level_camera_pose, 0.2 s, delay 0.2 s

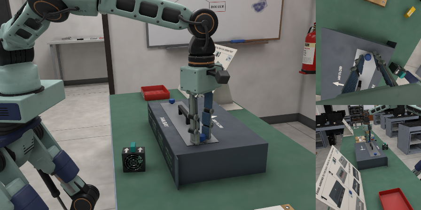R 101 306 668, 0 100 -1, -74 -1 -67, 34. Camera 332, -1 32 95, 100 4 0
R525577417500600499426499433034

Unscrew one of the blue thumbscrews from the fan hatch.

R525576417500600499415499447034
